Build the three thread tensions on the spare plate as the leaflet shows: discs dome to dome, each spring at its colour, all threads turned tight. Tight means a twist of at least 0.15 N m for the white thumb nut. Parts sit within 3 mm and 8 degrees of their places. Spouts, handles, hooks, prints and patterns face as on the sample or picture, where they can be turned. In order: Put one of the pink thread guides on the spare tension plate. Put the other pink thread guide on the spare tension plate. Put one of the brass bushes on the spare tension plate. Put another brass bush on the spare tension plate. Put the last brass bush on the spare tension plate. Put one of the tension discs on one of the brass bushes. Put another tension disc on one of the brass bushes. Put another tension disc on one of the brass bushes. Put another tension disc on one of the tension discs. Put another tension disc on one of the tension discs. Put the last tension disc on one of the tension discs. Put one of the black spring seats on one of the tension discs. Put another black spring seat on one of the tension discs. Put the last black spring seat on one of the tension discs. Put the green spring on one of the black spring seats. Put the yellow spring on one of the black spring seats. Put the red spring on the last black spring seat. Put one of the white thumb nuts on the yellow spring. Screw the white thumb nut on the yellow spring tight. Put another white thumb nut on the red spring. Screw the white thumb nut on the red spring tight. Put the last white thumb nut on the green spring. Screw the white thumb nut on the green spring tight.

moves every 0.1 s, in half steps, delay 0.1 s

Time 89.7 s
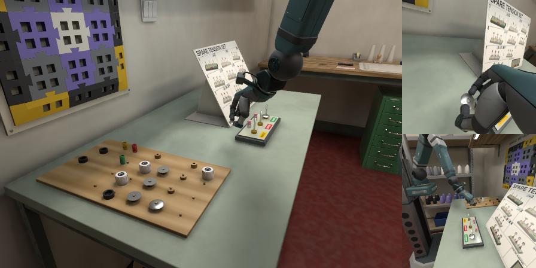C525 R527573428468595497491500600013t518527607i517565608m507545565e569446370

R577500594500524500500
R575500594502522501500
R573500590502520501500
R569500584500518500500
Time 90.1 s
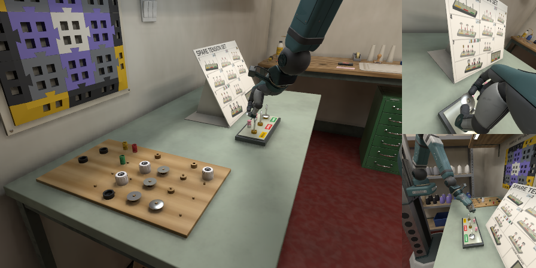C525 R542573448467594502508501600013t518527607i517565608m507545565e576449377

R554502565500514500500
R535506541502508501500
R519504519502504501500t499502498
Rt499501499i501497499m500500501
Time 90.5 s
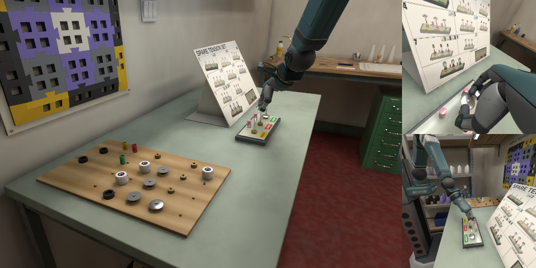C525 R551574460467594505517501599013t518527607i517565608m507545565e579452381

hold
Rm500499502
R500500500501498498500i500497499
R499502502498490490500
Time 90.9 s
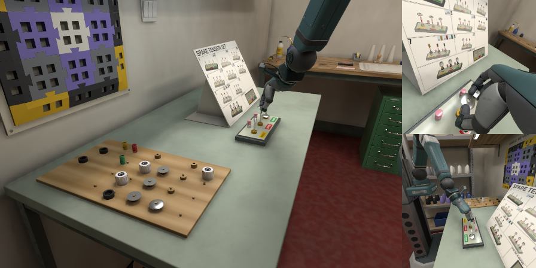C525 R551574460467594505517500599013t517527607i518565608m507544567e579452381

R499504502496480482500
R499508502496478482500
R500510500498482486500
R500514500499490493500
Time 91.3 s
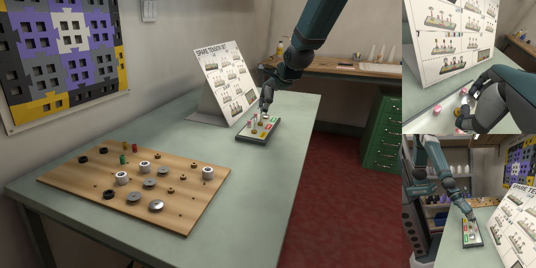C525 R552576460477597500505501600013t517527607i517565608m507544567e579453382

R498518499499496497500
R498522499
R500534500
R500546500
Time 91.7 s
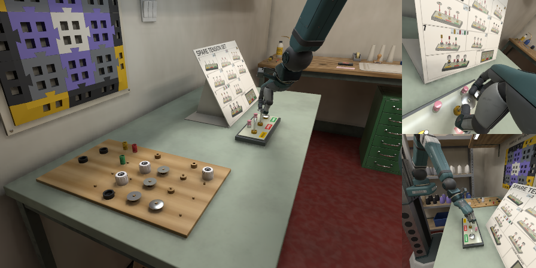C525 R552577460479598500501500600013t518527605i517566607m507544567e578455383

R500558500
R500566500t499502502i500495501
R497562505m500500499
R500518500t500503500i500498499m500501498
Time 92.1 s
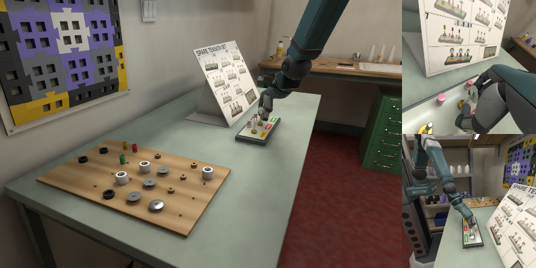C525 R552587460480598498501502600010t517528606i518562607m507544567e577460387

R500506496t500495501i499510501m499500506
Rt499493501i498511501m500499508
Ri499509501
R500498500i499506501m500500503
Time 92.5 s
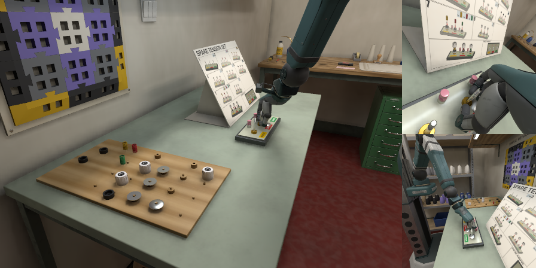C525 R552588460480598499502501600017t517524607i517568607m506543573e577461388

Ri499504501
Ri499503500
hold
Ri500502500
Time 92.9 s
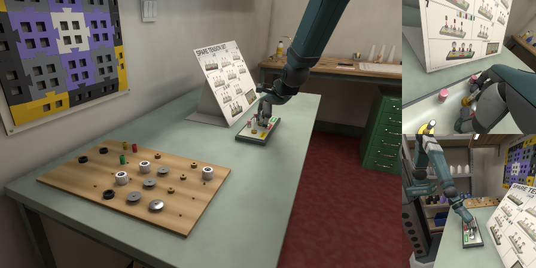C525 R552588460479598499502501600021t516522607i516573608m506543574e577461388

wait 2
R502498501500500500500
R504496500i500501500
R509492500500494496500
R513490500499488488500i500499500
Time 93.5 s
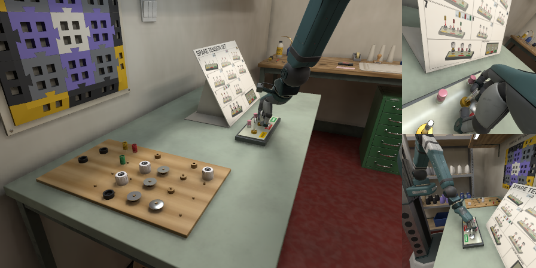C525 R553587460481598499501501600022t516522607i516574608m506543574e578461387

R516488499501482485500i500498500
R515490501502478483500
R515490501503476481500
R512490502503476481500
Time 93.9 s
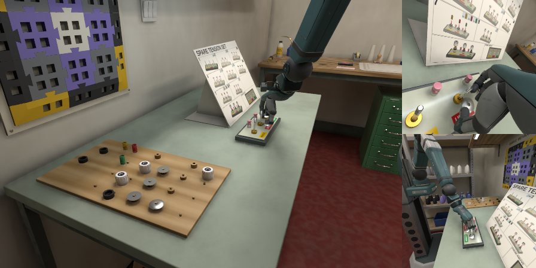C525 R557585460493600499486500599021t516522607i517572608m506543574e579459386

R511490501504478484500
R509494500504480484500
R505498498503488490500
R503500499
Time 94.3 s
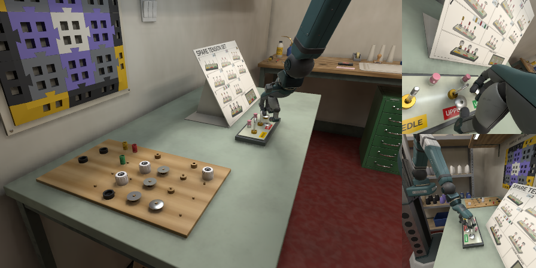C525 R559584460504600501473500596021t516522607i517572608m506543574e580458386

hold
R500500500500500500500
Rt500498500i500501500
R498508504
R498518508
R497524510i500501500
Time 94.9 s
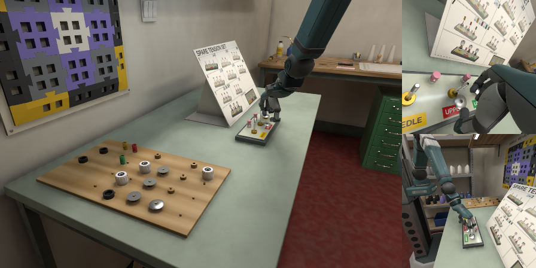C525 R559585461504600501473500596023t516520607i517573608m506543574e579459387

R498524508
R501524503
R502518501
R500510500
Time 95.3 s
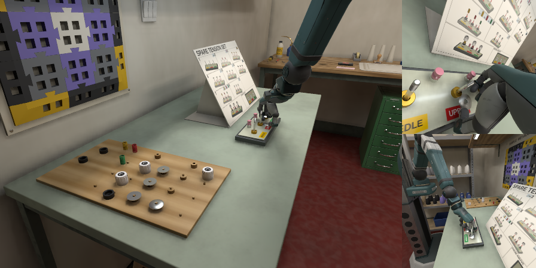C525 R559590462504600501473500596023t516520607i517573607m506543574e579463389

hold
Rt501505500i500496501
hold
Rt501505500i501496501
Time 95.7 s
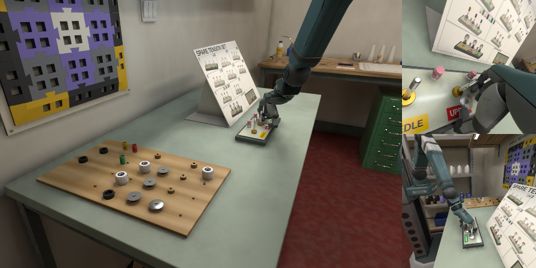C525 R559590462504600502473499596019t517523606i517571607m506543574e579463389

Ri500496501
Rt500502500i500496501
Rt500502500i500496501
Rt500503500
Rt500499500i500499500
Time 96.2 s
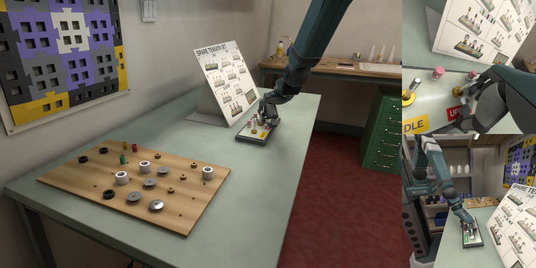C525 R559590462503600502473499596014t517526606i517566607m506543574e579463389

Rt500501499i500497499m500500498
Rt500502499m500500497
Rt500503499i500496499m500500497
Rm500500497
Rm500500497
Rm500500497
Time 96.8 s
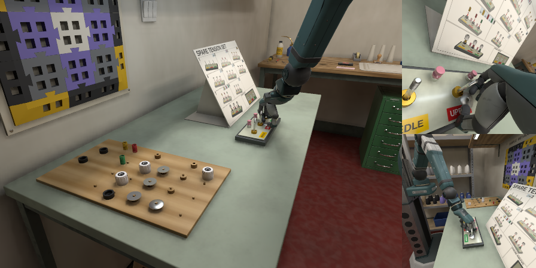C525 R559590462504600501473500596014t517526606i517567607m506543570e579463389

hold
R501504498m500500497
R501498498
R501490498
R500476500m500501498
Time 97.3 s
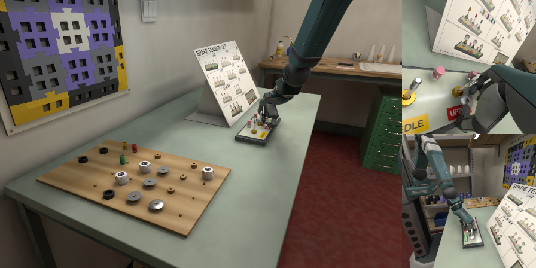C525 R559590462504600501473500596014t517526606i517567608m506543566e579462389

R500464500
R500446500499504502500
R499436497497506505500
R488442496498508508500
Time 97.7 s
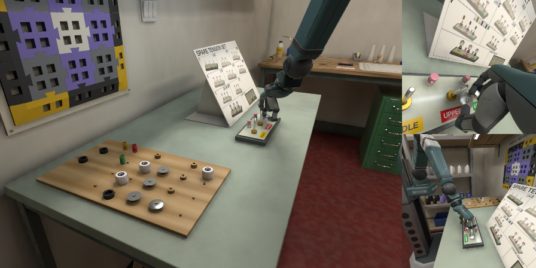C525 R559581462503600501474500597014t517526607i517567608m506544565e580455384

R479462493498506508500
R472484492496504507500
R472500492497504505500
R482504495500502504500
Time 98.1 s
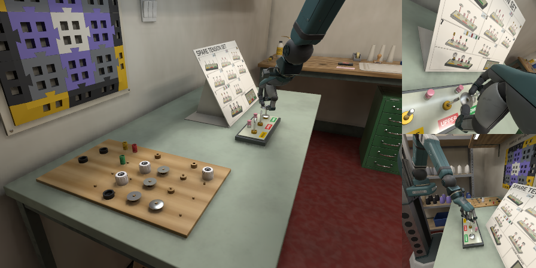C525 R554574461498600499478501598014t517526607i517567608m506544565e579453381

hold
R498500499
hold
hold
R500504500
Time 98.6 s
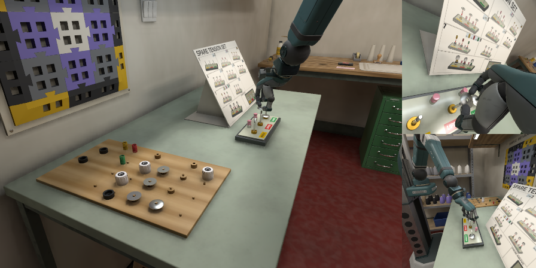C525 R552575460496600499479500598014t517526607i517567608m506544565e578453381

R501510498
R501512498
R501514498499502502500
R500516500499508506500
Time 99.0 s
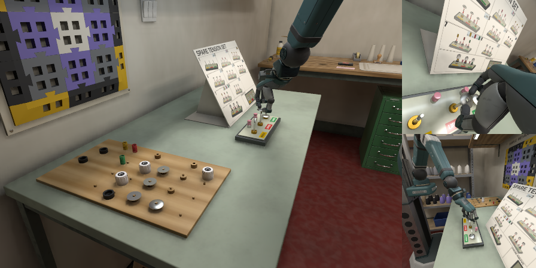C525 R553576460496600499479500598014t517526607i517567608m506544565e578454382

R502516501498516512500
R503516499498524517500t500503500i500497500
R504516497497526519500i500498500
R501516498499526520500t501500501i500501501m500499510
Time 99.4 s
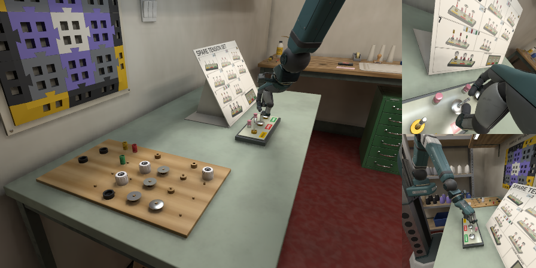C525 R553580460487599499492500600009t517529606i518562607m506544565e578456384

R501516498501526521500t501500500i500503501m500500507
R503516499501524519500m500500506
Rm500500502
Rm500500502
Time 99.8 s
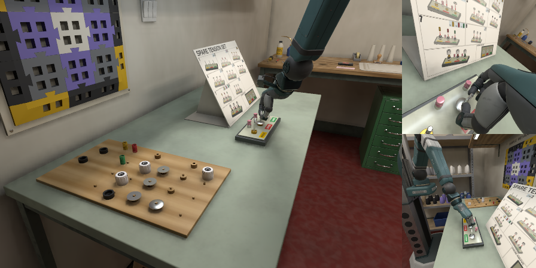C525 R552583460473596502509500600009t518530606i518564607m506544572e578458385

R500500500
R500492500m500500501
R500478500
R497458494t499492502i499508500
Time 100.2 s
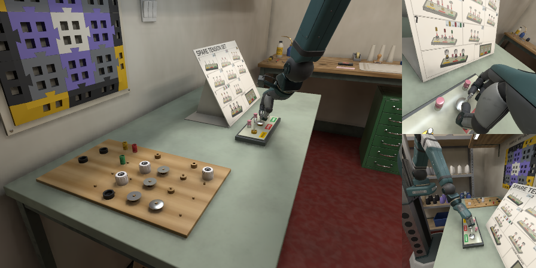C525 R552581460473596502509500600009t518530606i518564607m506543574e579457384

R487438482500498500500
R473440461500494500500t499494501
R452466436500488500500t499498499
R437492417500484500500
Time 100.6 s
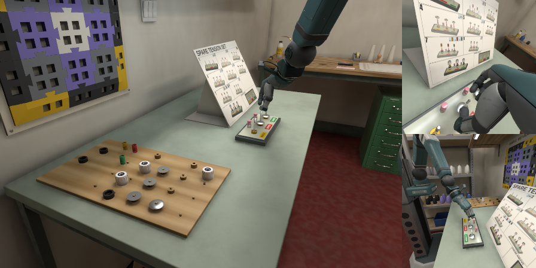C525 R547571452473596501505500600021t517522607i517572608m506543574e578448376

R432502410499482502500
R433502408499482502500
R433502408499482502500
R430504409498482504500
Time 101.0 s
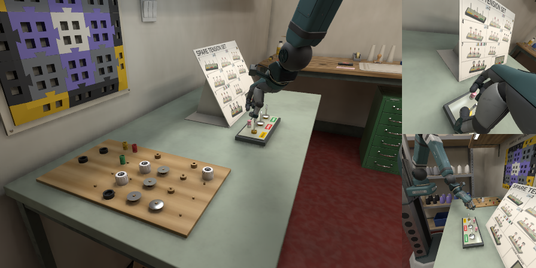C525 R534571433472596498492500600021t516522606i517572608m506543574e572444369

R430504409498480504500
R430502409500480504500
R431502407500478504500
R431504407498478504500
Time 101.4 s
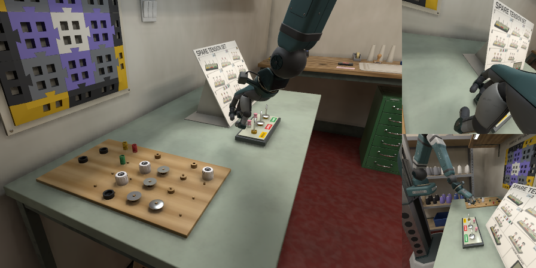C525 R520572414470595494477499597021t516522606i517572608m506543574e566442362

R431504407498478504500
R429502407498478504500
R429502407498476504500
R429502407498476504500
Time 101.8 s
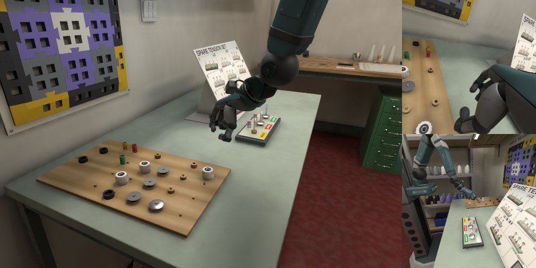C525 R507572396470595488462500592021t516522606i517572608m506543574e559441355

R431504407498476504500
R432504406498476504500
R432502406496476503500
R429502407496476503500
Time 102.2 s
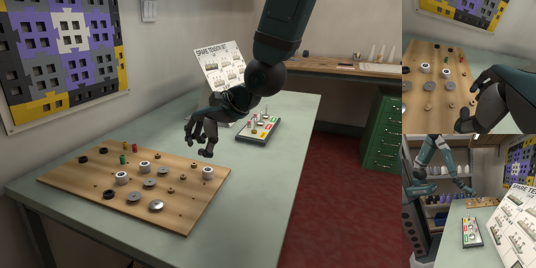C525 R493573377471594481446500584021t516522606i517572608m506543574e552442348

R430504405498474504500
R437518413499476502500
R446542427499482502500
R461556446497488501500
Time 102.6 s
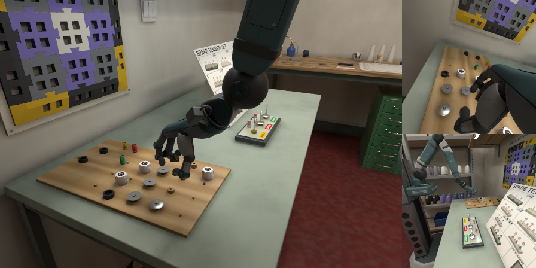C525 R481577359473593476433500574021t516522606i517572608m506543574e543446342

R480552469499494502500
R493534487
R499516497
hold
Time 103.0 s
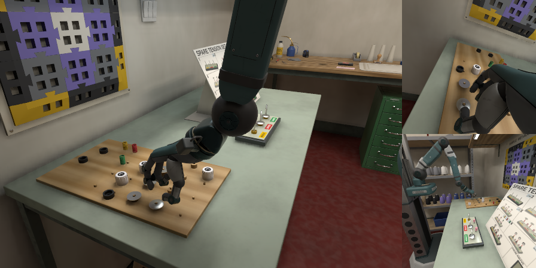C525 R478585355473593475431500572021t516522606i517572608m506543574e536452342

R500500500
R500498500500500500500
hold
R500500500
R497508501
R493516501
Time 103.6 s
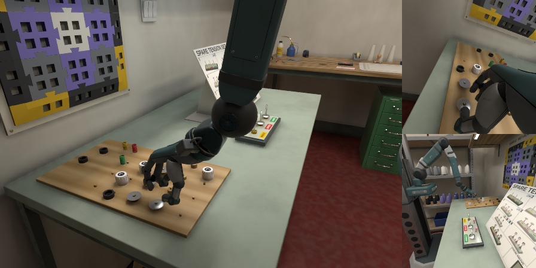C525 R478585355473593475431500572021t516522606i517572608m506543574e536453342

R492522503
R495526502
R497524501
R499518502
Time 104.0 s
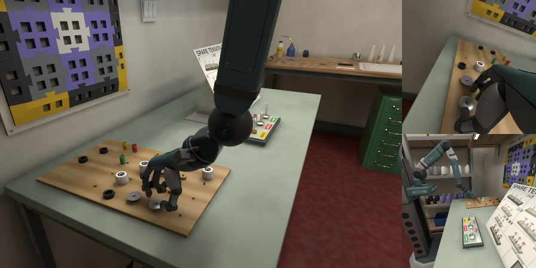C525 R476590356473593475431500572021t516522606i517572608m506543574e532457343

R499510502
hold
hold
Rt501505500i500495500
hold
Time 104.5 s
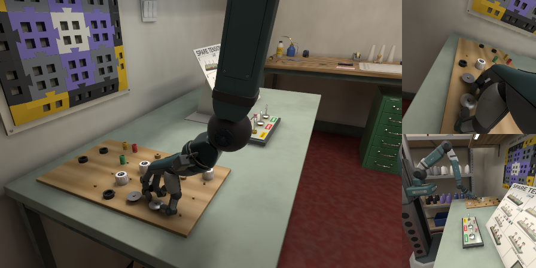C525 R476592356473593475431500572021t516522606i517572608m506543574e531458344

Ri500495500
Ri500496500
Rt500498499i500499499
Rt499499499i500499499m500500497
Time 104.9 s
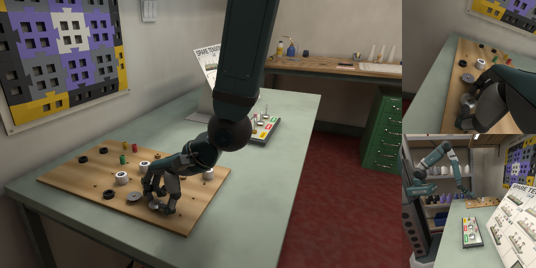C525 R476592356473593475431500572014t517526606i517567608m506543574e531458344

Rt500501499i501497499
Ri500498500m500500497
Rm500500497
hold
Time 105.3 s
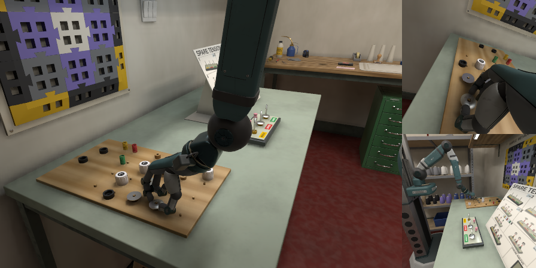C525 R476591356473593475431500572014t517526606i517566607m506544570e531458344

Rm500500498
R500500500
R500488500
R500470500
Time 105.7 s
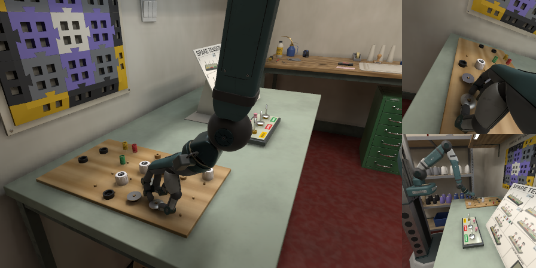C525 R476591356473593475431500572014t517526606i517566607m506544568e532457344

R505440507500502500500t500501500i501497499
R513416518500504500500
R533424540501510498500
R551450563501516498500
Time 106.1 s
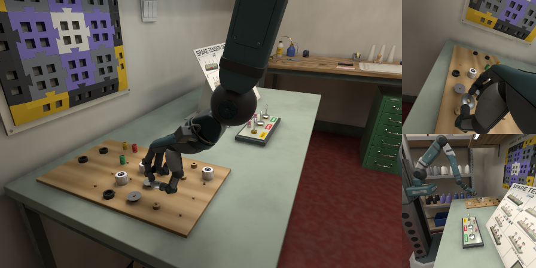C525 R480576360473593476434500575013t517526606i518565607m506544568e543446342

R561476582502520496500
R566492589503520495500
R568500590503522495500t500502499
R570502591503522495500i500497499m500500499
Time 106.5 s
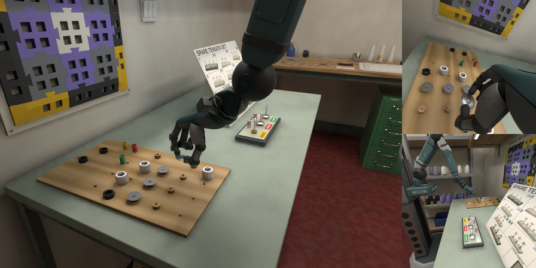C525 R493573377472594481446500584013t517526607i518566607m506544568e551442348

R571500593505522496500t499503499i500496499m500501498
R571500593505520494500
R571500593504520493500m500501498
R571500593504520493500m500500498
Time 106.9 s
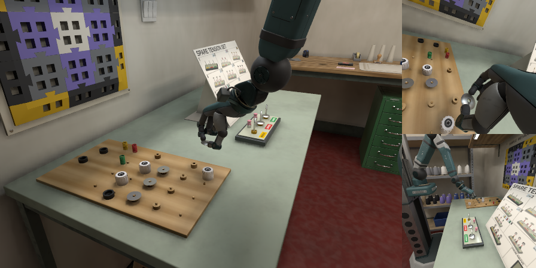C525 R507573396473596488459500591013t517527607i517566608m506545566e558442356

R572500594504520493500
R572500594503520495500
R573500593501520494500
R572500592501518494500
